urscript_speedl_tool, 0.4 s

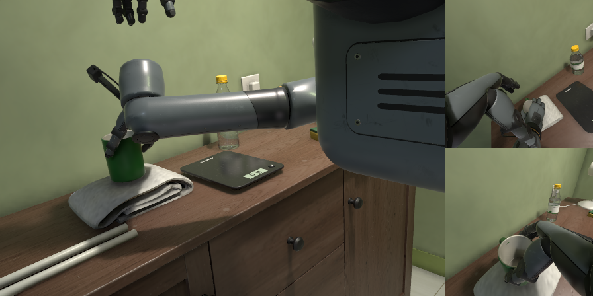R -237 211 777, -61 76 22, 34 0 94, 73, tips 17 3 124, 28 92 125, 6 92 125, -16 86 121. L -125 -41 734, 0 100 0, 66 0 -75, 96, tips 17 13 122, 29 -106 123, 6 -107 125, -18 -107 121. Camera 342, -3 30 95, 99 11 0

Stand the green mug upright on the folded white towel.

speedl(in_tool([0.000, 0.001, -0.011, 0.00, 0.00, 0.00]), a=5) # right
rq_move(43) # right
set_thumb([0.001, -0.011, -0.001]) # right
set_index([0.000, 0.012, -0.002]) # right
set_middle([0.000, 0.009, 0.000]) # right
set_ring([0.000, 0.012, 0.000]) # right
speedl(in_tool([0.000, 0.000, 0.000, 0.00, 0.00, 0.00]), a=5) # left
rq_move(0) # left
set_thumb([0.000, 0.000, 0.000]) # left
set_index([0.000, 0.000, 0.000]) # left
set_middle([0.000, 0.000, 0.000]) # left
set_ring([0.000, 0.000, 0.000]) # left
